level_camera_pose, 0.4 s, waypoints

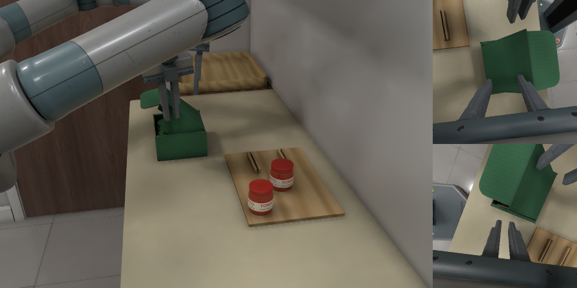R -133 474 1065, 0 99 16, 91 -7 40, 16. L -108 465 1219, -10 97 -23, -98 -14 -16, 58. Base. Camera 1455, -1 47 88, 100 2 0
R467618516500599516591493540016 L473616555490597477402486484058 B500500500

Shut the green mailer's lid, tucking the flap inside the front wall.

R440617521507600507597492524010 L472618555490597477402486483058
